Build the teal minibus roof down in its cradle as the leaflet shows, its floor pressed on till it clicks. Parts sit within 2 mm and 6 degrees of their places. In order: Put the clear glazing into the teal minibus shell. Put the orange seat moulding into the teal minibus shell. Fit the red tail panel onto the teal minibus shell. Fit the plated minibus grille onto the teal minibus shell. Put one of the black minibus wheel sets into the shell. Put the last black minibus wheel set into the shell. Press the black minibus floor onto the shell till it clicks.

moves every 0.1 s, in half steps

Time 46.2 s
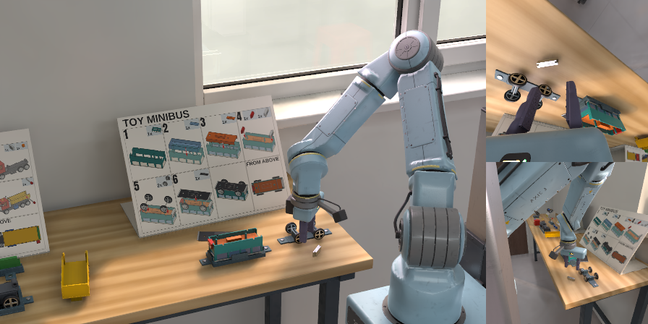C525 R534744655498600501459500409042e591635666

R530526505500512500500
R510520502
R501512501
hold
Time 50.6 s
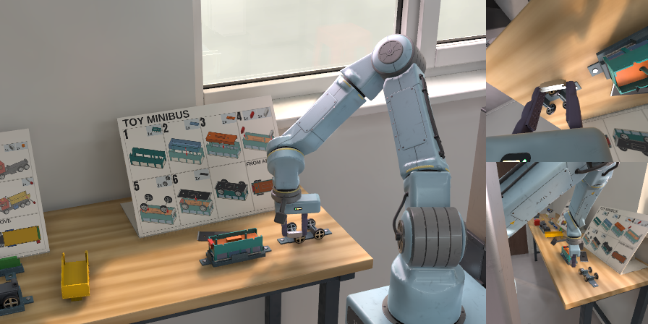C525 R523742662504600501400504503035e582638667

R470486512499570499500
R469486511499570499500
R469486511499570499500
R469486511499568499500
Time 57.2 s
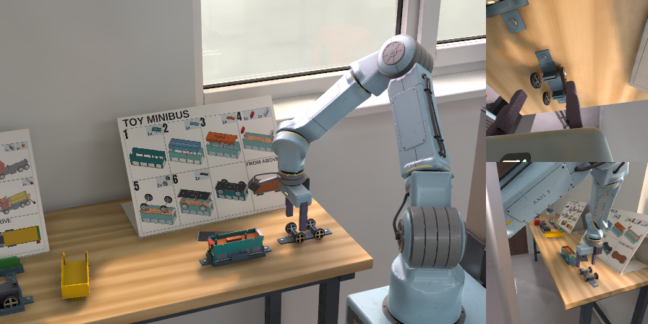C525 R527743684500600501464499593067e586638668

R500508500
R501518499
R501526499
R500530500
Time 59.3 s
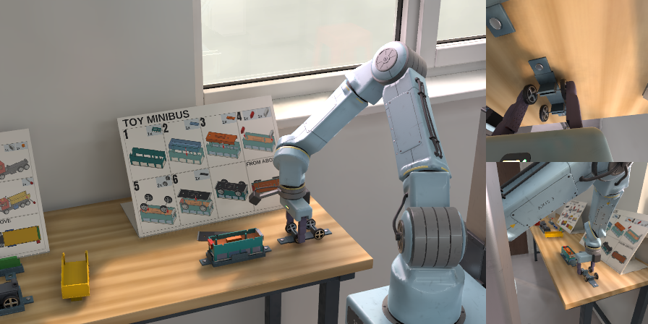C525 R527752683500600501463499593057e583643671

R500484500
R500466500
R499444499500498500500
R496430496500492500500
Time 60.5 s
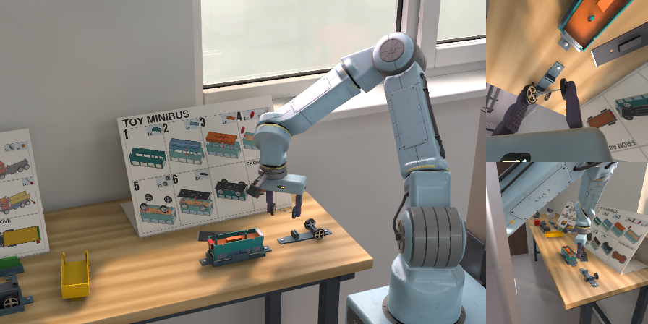C525 R514733671500600501402499521057e582637666

R464500468500424500500
R465500470500426500500
R465500470501424501500
R465500470501424501500
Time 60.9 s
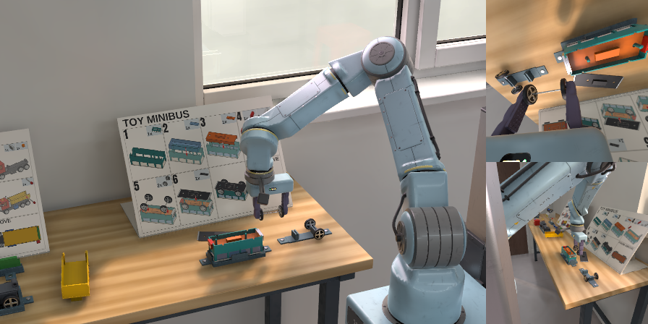C525 R506733665499600501407499463057e576639668

R467502468500424500500
R467500468500424500500
R467500468500424500500
R465500470500424500500
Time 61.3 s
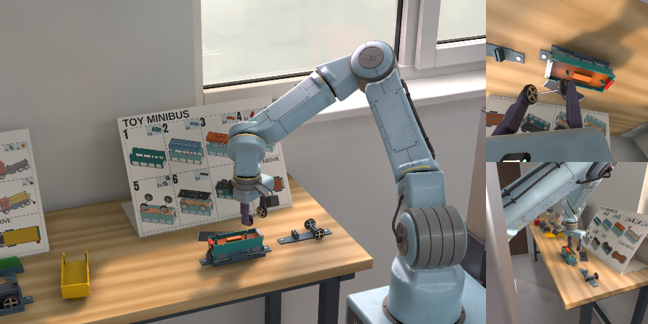C525 R499733658499600501443500418057e569642668

R465500470501422501500
R467500468501424501500
R468500470500428500500
R468502473500430500500
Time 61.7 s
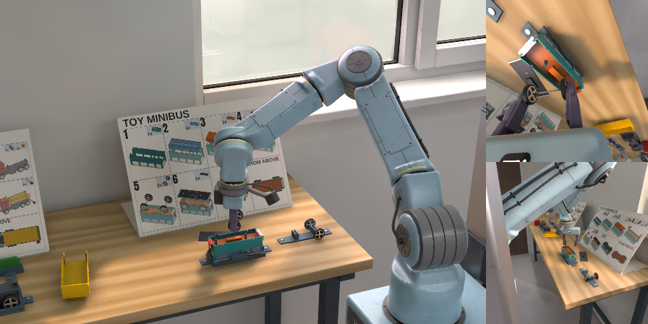C525 R491733651499600501498501400057e562645668

R473506478500440500500
R480510483500454500500
R489516489500472500500
R494520494501486501500
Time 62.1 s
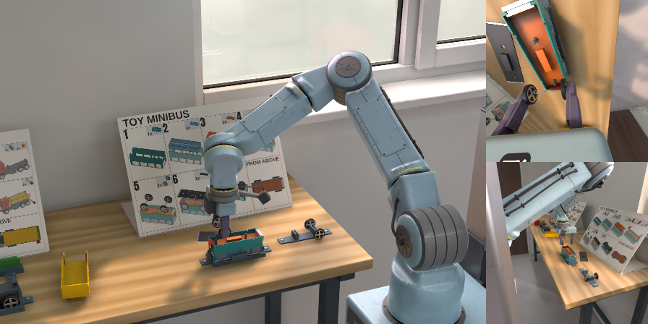C525 R486735647499600500533501406057e556648668

R499514499
hold
R500500500
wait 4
R500502500
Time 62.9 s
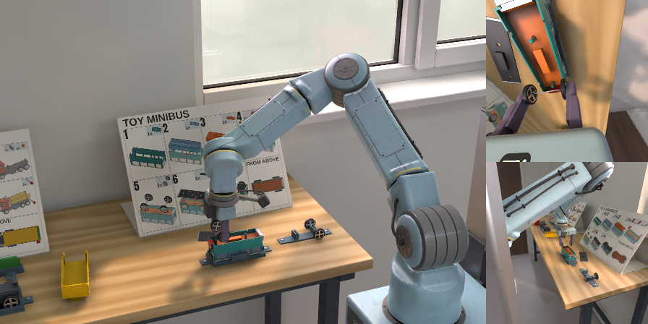C525 R486737647498600501535501406057e556649668

R499508499
R499512499
R499512499
R501510499
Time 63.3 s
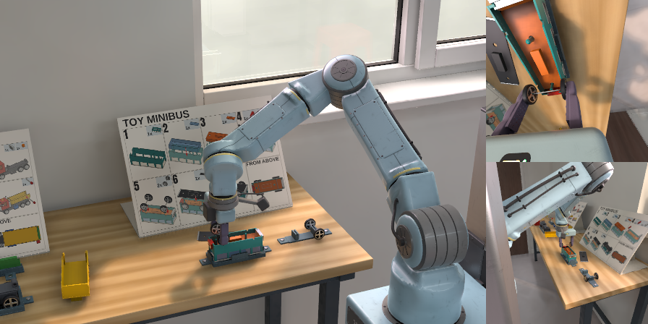C525 R486739646498600501535501407057e555650669

R501510499
R500512500
R500512500
R500510500
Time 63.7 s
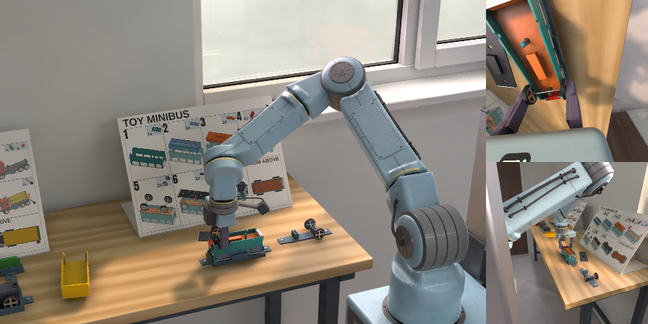C525 R486742646498600501535501406057e554652669

R500510500
R500510500
R500506500
R500502500
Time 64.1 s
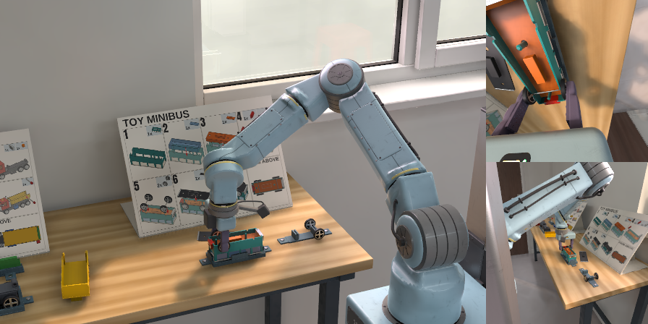C525 R486744646498600501535501406057e553653669

hold
hold
R500502500500498500510
R500502500500498500507
hold
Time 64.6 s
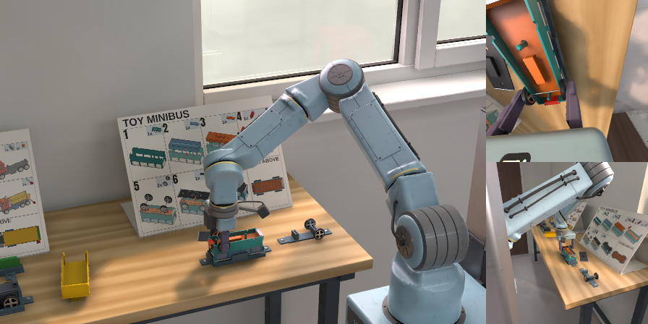C525 R486744646498600501536502407065e553653670

hold
hold
R500500497
R501500496
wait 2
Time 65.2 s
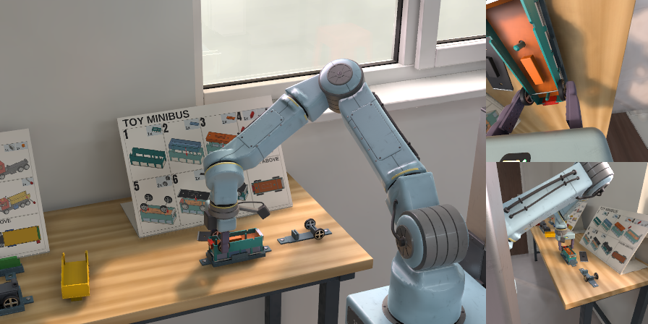C525 R486744646498600501536502407064e553653669

R500484500
R500468500
R504446501
R513432507499500499503
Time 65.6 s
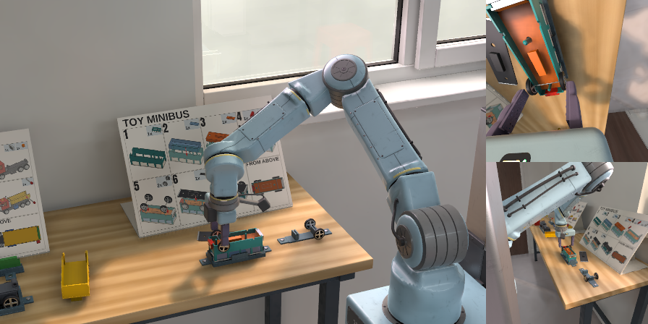C525 R487737646498600501536502407064e556648668

R541440519
R572462534
R591490543
R595510547e593494516
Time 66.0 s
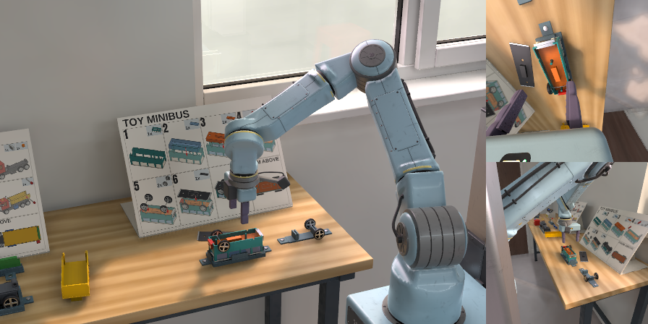C525 R500728652499600501536501407067e572641668

R594520545
R594522545
R595522544
R594522545
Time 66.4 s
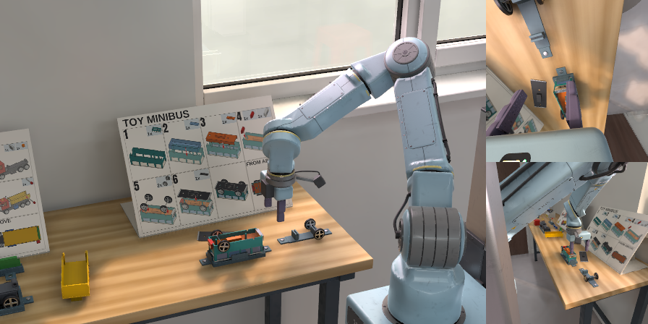C525 R522733662499600500536501407067e592640670

R591520543
R586522540
R573526535
R552528525
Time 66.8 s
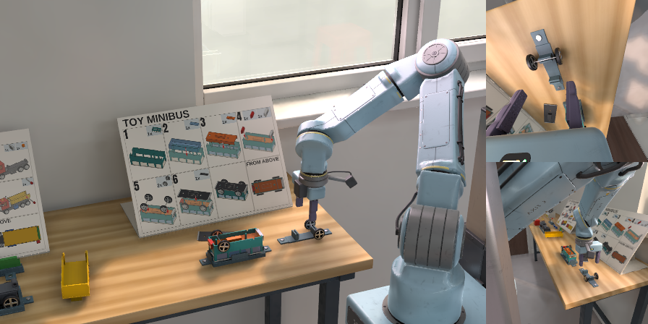C525 R539737670499600500536501407067e608641668

R528526515
R511522506
R504514501
hold
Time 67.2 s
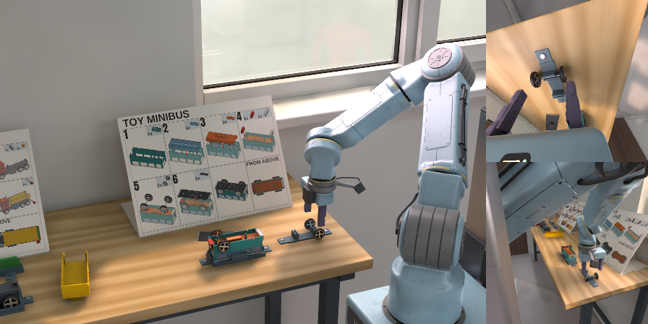C525 R544743673499600500536500407067e610644670

hold
hold
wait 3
R500508500
R500518500
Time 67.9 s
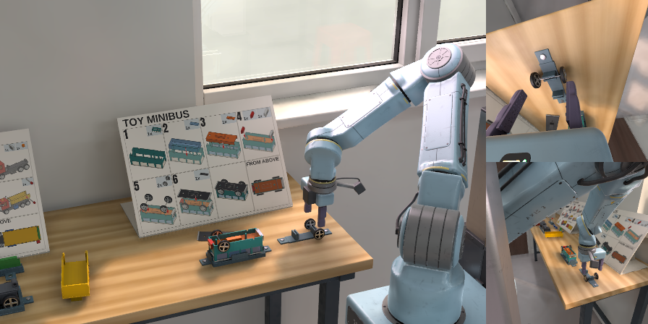C525 R544744673499600500536501407067e610644670

R500528500
R500532500
R500526500
R500520500
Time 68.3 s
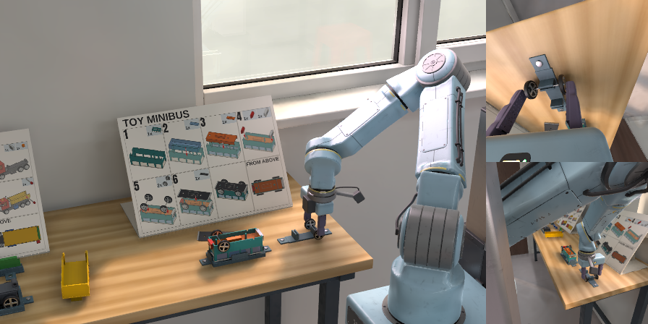C525 R544750673499600500536500407067e609648673

R500512500
R499508501
R500504503
R499502504
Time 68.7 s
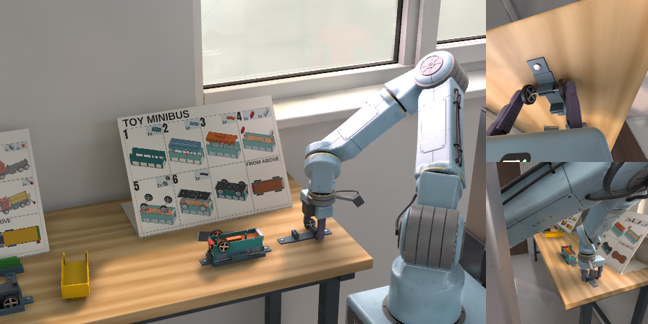C525 R544752673499600500536500407067e608650674

hold
hold
R500500500501500499486
hold
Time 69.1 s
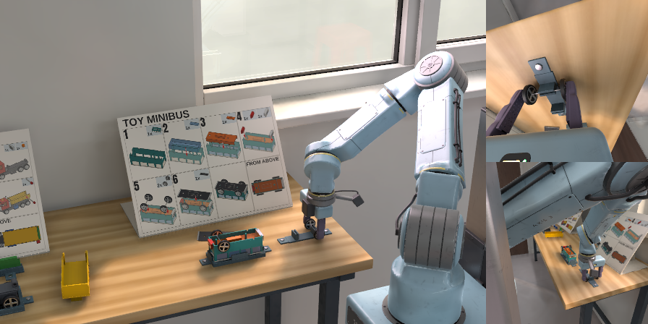C525 R544752674500600501536501407067e607650674

hold
hold
hold
hold
R500500500500500500495
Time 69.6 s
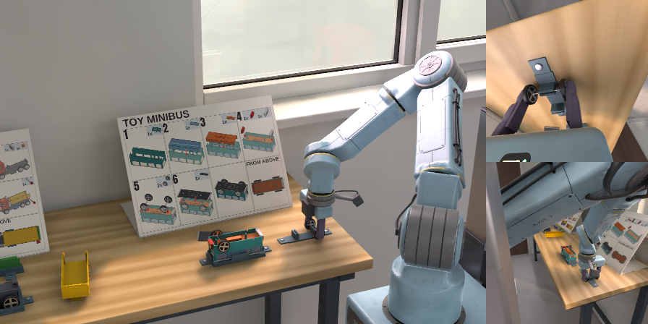C525 R544752674500600501536501407057e607650674

hold
hold
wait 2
R500488500
R500472500
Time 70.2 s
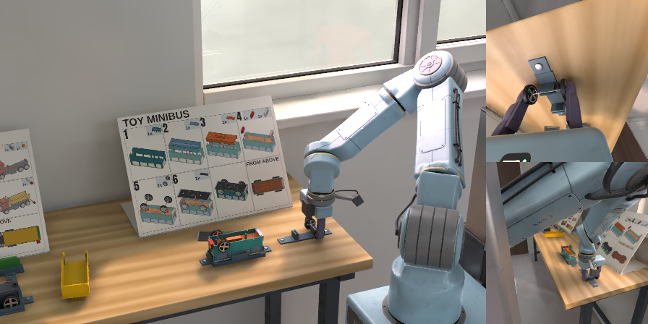C525 R544751674500600501536501407057e608649673

R500452500
R496436499
R476434487
R450442474
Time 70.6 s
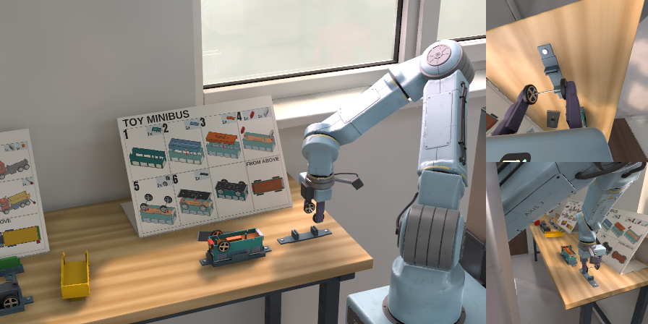C525 R542738672500600501536501407057e608641668

R430464465
R421486459e435504513
R416498456499500501500
R416500456
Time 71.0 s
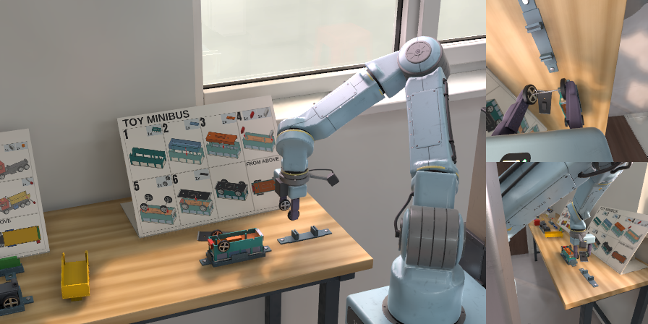C525 R525733664500600501536501407057e594640669

R417500458
R423504461
R437508466
R451512475
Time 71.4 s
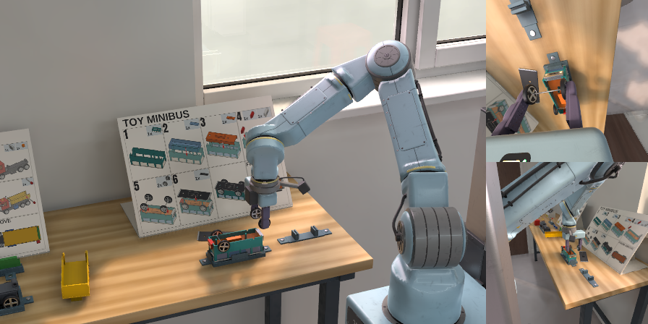C525 R508734655499600500536501407057e577643670

R469514485
R487516493
R497510497
R500504500
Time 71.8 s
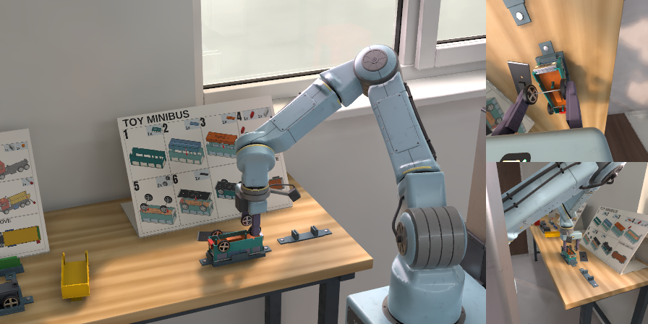C525 R504737653499600500536501407057e572645671

hold
hold
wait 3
R500504500500502500500
R499508499
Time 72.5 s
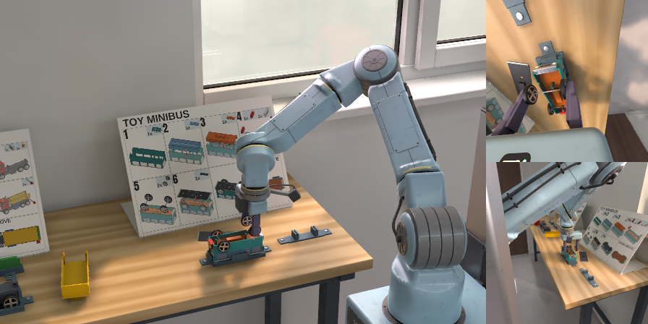C525 R504737653499600500536501407057e572645671

R499510499
R499510499
R500512500
R500512500
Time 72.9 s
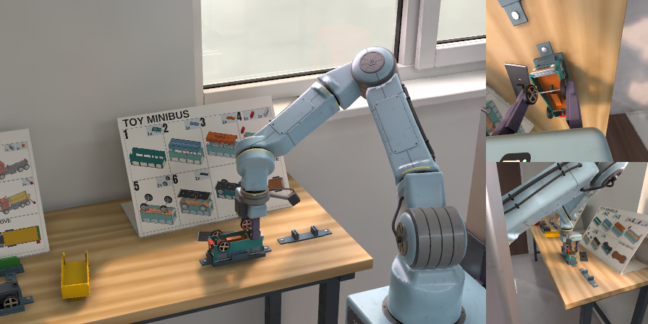C525 R504740653499600500535501406057e571647672

R500512500
R500510500
R500510500
R500510500
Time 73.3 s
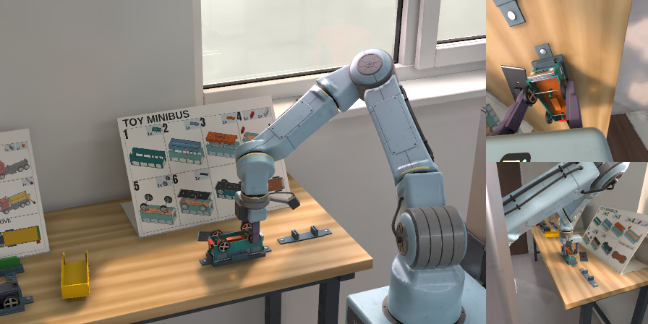C525 R504742653499600500535501406057e570648672

R500510500
R500506500
R500498500
hold
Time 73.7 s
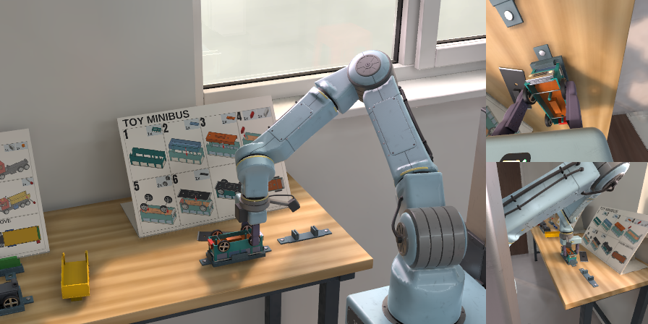C525 R504743653499600501535501406057e570649673

hold
hold
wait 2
R500500500500500500510
R500500500500500500507
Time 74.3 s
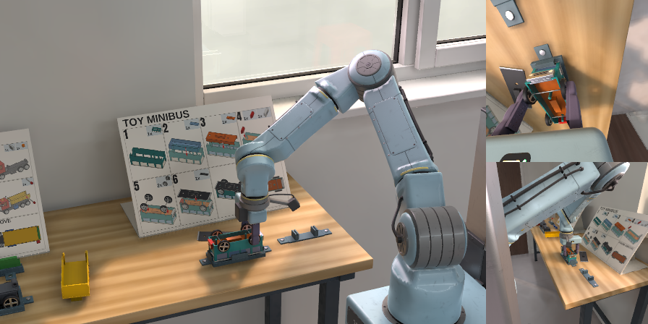C525 R504743653499600500535501406057e570648672

hold
hold
R501500499
R501500496
